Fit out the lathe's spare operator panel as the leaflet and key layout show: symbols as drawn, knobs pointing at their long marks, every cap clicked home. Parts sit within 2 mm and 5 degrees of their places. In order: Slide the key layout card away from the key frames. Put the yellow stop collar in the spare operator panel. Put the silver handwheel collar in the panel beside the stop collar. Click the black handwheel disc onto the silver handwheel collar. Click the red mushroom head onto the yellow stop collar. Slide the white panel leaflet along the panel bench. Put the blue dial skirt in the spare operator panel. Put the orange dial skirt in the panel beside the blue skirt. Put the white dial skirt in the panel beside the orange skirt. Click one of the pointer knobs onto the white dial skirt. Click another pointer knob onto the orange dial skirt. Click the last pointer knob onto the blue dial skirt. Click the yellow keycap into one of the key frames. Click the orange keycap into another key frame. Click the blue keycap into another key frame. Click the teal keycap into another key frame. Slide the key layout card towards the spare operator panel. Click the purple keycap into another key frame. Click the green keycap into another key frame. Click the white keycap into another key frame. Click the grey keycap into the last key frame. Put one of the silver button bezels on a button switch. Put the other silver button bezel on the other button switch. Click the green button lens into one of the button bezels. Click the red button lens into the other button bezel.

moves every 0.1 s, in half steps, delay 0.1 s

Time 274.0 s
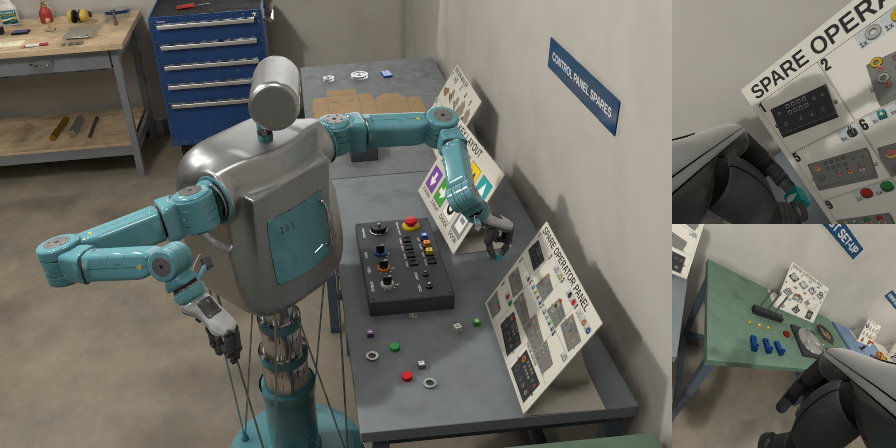C531 R424741532500600500575500434014t515526624i515567625m507543574e339705572 L587773653500600500407500462005t516468625i516440626m507455562e558708716

L459496457500492500500
L457500456500492500500
L455502456500492502500
L456506454501492502500
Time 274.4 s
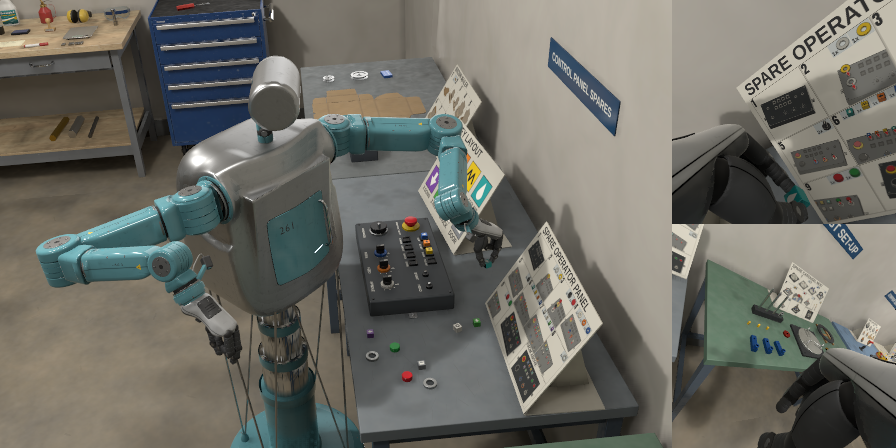C531 R424741532500600500575500434014t515526624i515567625m507543574e339706572 L579773644500600500410500457005t516468625i516440626m507455562e559710706

L454512452502490500500e497510435
L450520451500488500500e494514433
L452532453500488500500
L457548458500488500500
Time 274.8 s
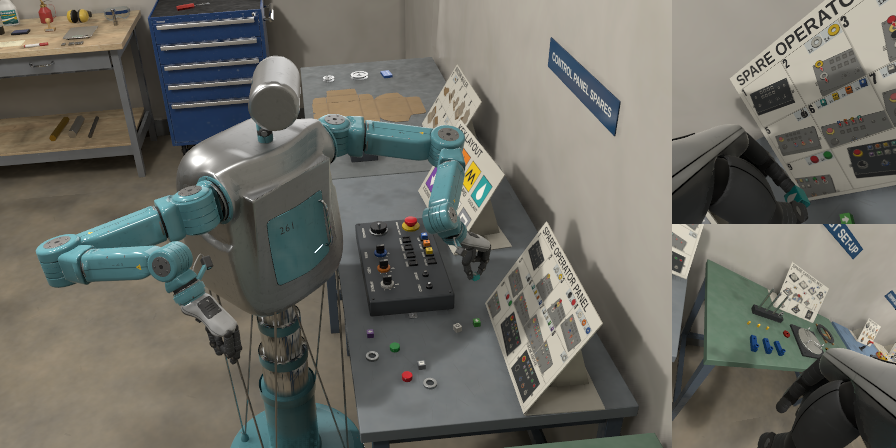C531 R424741532500600500575500434014t515526624i515567625m507543574e339705572 L569776634500600500413500450005t516468625i516440626m507455562e558712693

L470544470500492500500
L485524484500496500500
hold
hold
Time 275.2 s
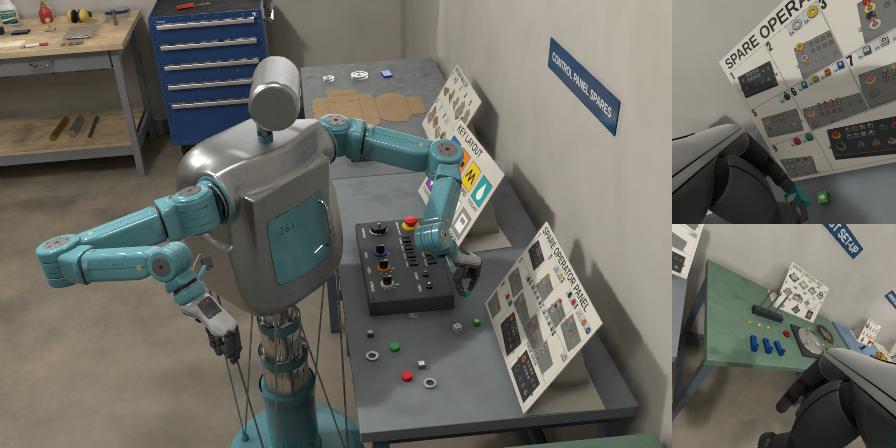C531 R424741532500600500575500434014t515526624i515567625m507543574e339706572 L564783629500600501416500446005t516468625i516440626m507455562e556718684

hold
L499520498498498500500
L495536497500496500500
L497530497
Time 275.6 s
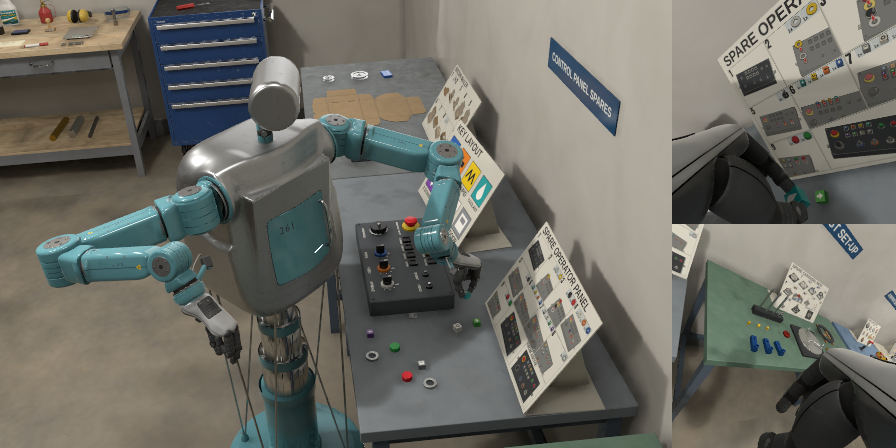C531 R424741532500600500575500434014t515526624i515567625m507543574e339706572 L563785629500600500417500445005t516468625i516440626m507455562e556719684

L499510498
hold
hold
hold
B500500503
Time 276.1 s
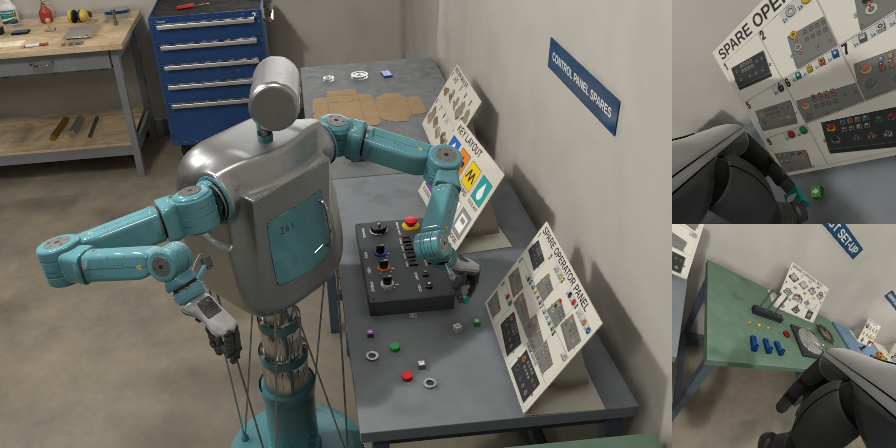C531 R424741532500600500575500434014t515526624i515567625m507543574e339706572 L563788628500600500417500444005t516468625i516440626m507455562e555721682

B500501510
B499502521
B498504533
B497505544
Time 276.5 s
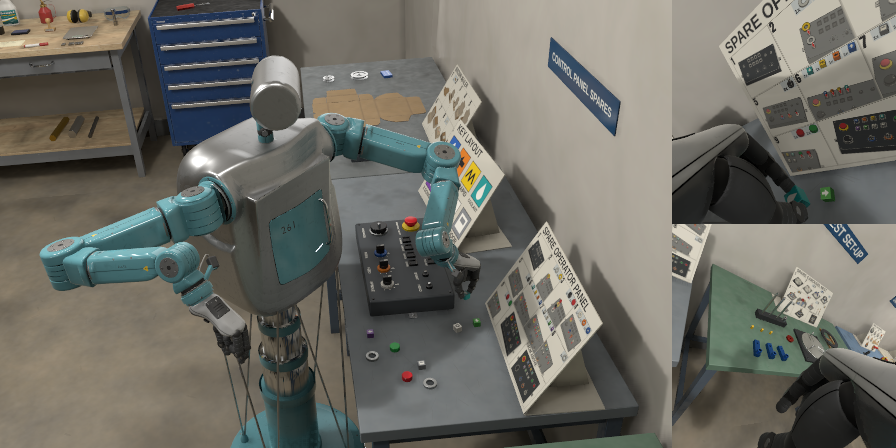C531 R430741532500600500578500437014t515526624i515567625m507543574e342706570 L564788635500600501420500441005t516468625i516440626m507455562e554721686

B497505553
B497506561
B497507567
B496507572
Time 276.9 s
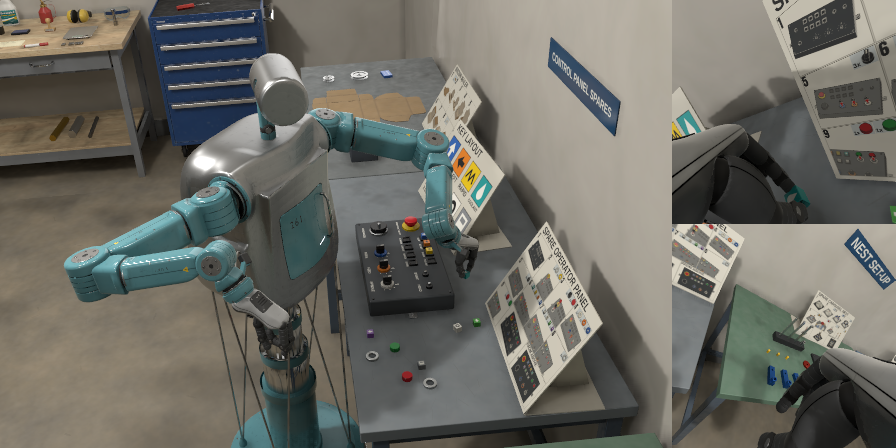C531 R453741535500600500587500451014t515526624i515567625m507543574e358706559 L568788659500600500431500428005t516468625i516440626m507455562e550721707

B496507576
B496508577
B496508577
B496507575
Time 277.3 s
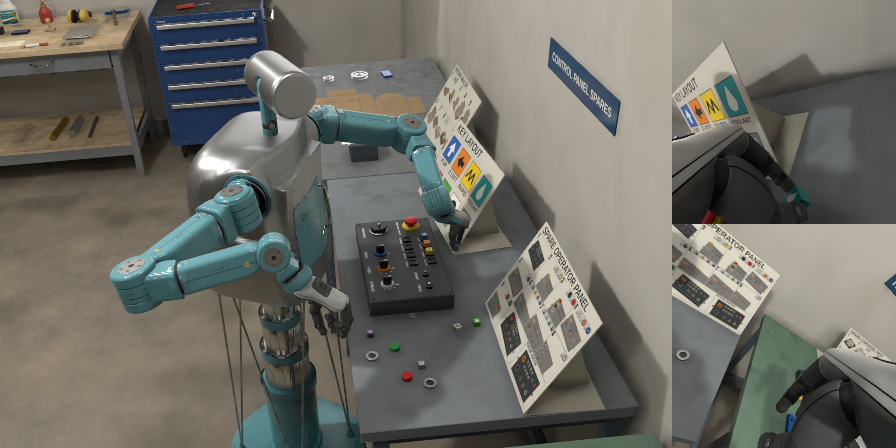C531 R483741547500600500596500472014t515526624i515567625m507543574e384706547 L566788694500600500449500414005t516468625i516440626m507455562e537721735

B496507572
B496507566
B497506560
B498505552
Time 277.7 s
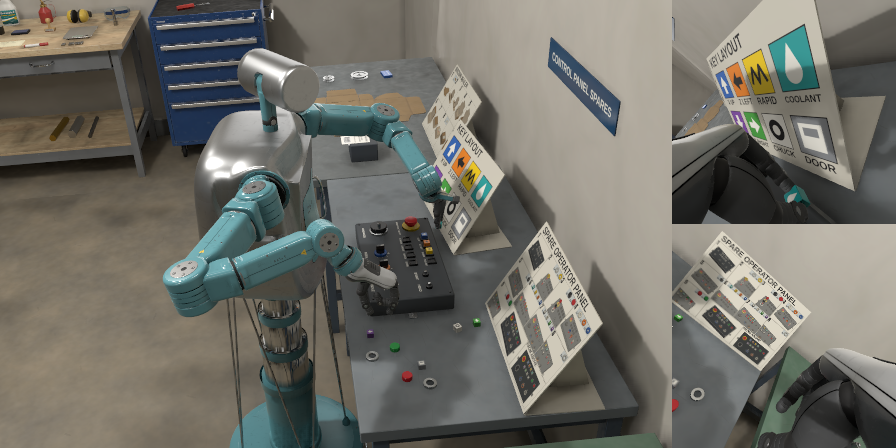C531 R507741563500600500600500493014t515526624i515567625m507543574e411706542 L557788724500600500469500405005t516468625i516440626m507455562e520721759

B498504542
B498503531
B499502521
B500501510
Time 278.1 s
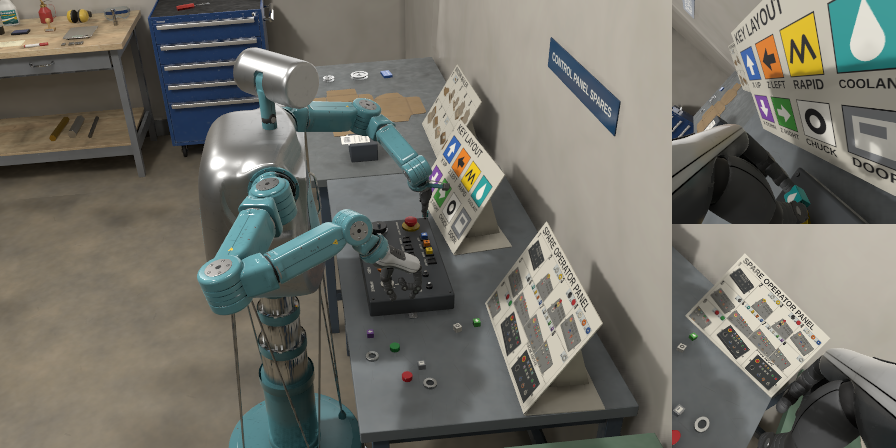C531 R518741573500600500600500505014t515526624i515567625m507543574e428706542 L549788740500600500480500402005t516468625i516440626m507455562e506721772

hold
hold
hold
hold
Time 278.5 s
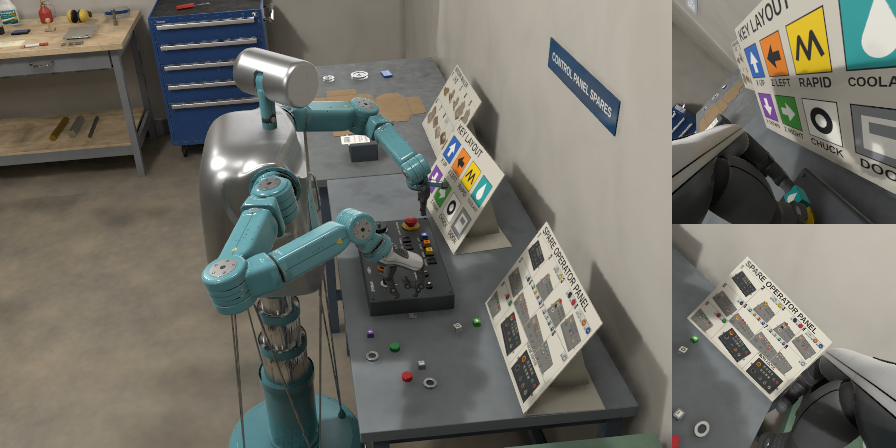C531 R520741574500600500600500506014t515526624i515567625m507543574e430706542 L549788741500600500481500402005t516468625i516440626m507455562e505721773

hold
hold
hold
L499490485500496500500
L500480467500492500500
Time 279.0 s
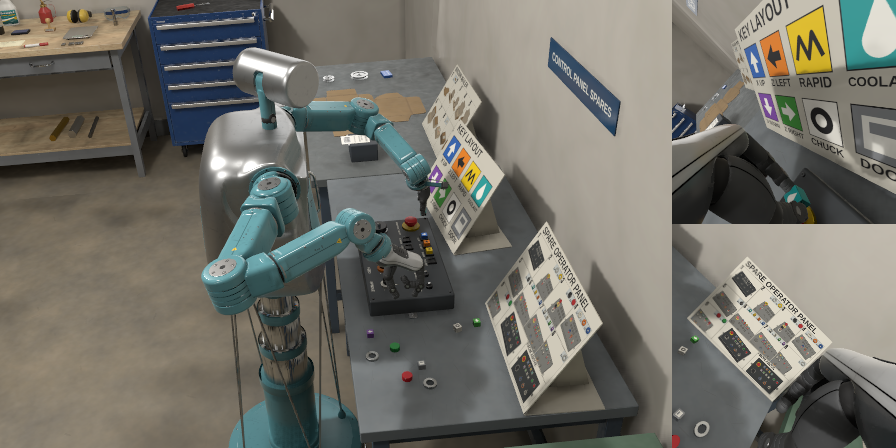C531 R520741574500600500600500506014t515526624i515567625m507543574e430706542 L549788741500600500481500402005t516468625i516440626m507455562e505721773

L500484440500488498500e527496451
L501498420500486500500e532502430
L503512406500486500500e530516413
L501520397500486500500e525522401
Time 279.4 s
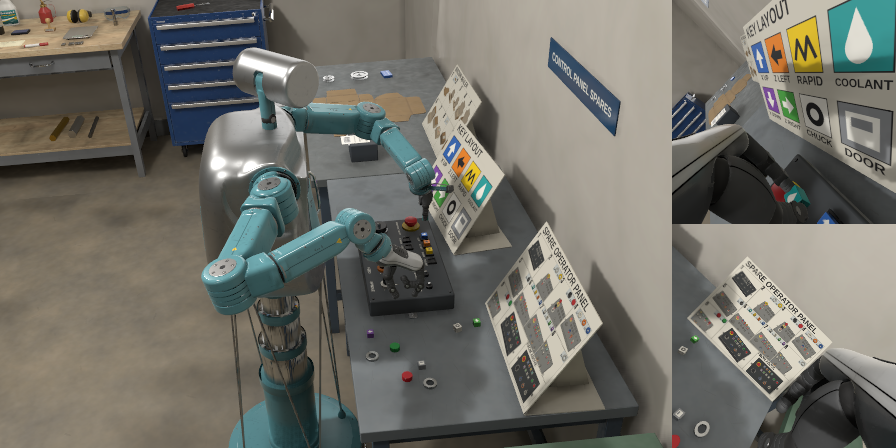C531 R519741574500600500600500506014t515526624i515567625m507543574e430706542 L549786727500600500490500401005t516468625i516440626m507455562e510721764

L501528397500486500500
L500534401500488500500
L501536414498488500500
L499536428498490500500
